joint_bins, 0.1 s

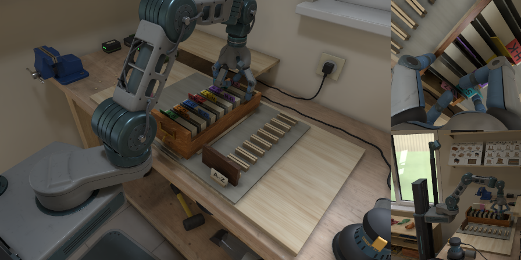R joints 36 -29 28 79 0 73 -88, 632 -151 112, 0 0 -100, 16 99 0, 121, tips 0 -71 157, 21 0 124, 0 69 160, -21 0 124. Torso joints 576. Base. Camera -105 -494 604, 63 42 -65, 57 -82 2

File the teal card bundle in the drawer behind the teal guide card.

128 128 128 128 128 128 128 219 128 124 128 128 128 128 128 139 128 128 128 128 128 128 128 128
